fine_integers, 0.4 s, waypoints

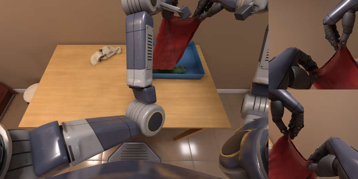R 585 -250 1260, 42 28 -86, 72 47 50, 0, tips 15 40 126, 22 51 126, 5 49 127, -12 47 122, -28 49 109. L 584 -137 1262, 42 -27 -87, -73 47 -50, 0, tips 16 -45 122, 23 -57 125, 4 -57 125, -13 -52 122, -28 -54 109. Base. Head 0 60. Camera 102 -3 1521, 50 0 -87, 0 -100 0
58485,-25014,126044,13379,24813,6735,0,1535,3974,12556,2153,5132,12598,530,4911,12675,-1241,4701,12184,-2754,4859,10869,58360,-13729,126182,-13504,24704,-6645,0,1564,-4482,12157,2270,-5657,12510,423,-5684,12486,-1253,-5227,12174,-2770,-5372,10926,0,0,0,-1,10449

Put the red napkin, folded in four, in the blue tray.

58428,-25106,126104,13366,24805,6739,0,1905,7310,11030,1907,3247,11750,460,3827,12131,-1242,4704,12188,-2758,4923,10915,58360,-13729,126182,-13498,24703,-6641,0,1861,-6362,11239,2033,-4262,11944,453,-5002,12175,-1255,-5259,12177,-2765,-5369,10927,5478,-8554,19,-6,10446
